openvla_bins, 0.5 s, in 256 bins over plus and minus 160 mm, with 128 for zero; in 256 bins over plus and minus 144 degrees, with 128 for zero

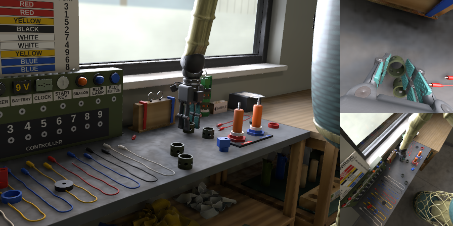R 71 40 1413, -5 97 25, 73 -14 67, 39. Base. Camera 423, 5 -97 -24

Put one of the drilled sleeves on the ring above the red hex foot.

176 78 98 128 128 128 0 128 128 128
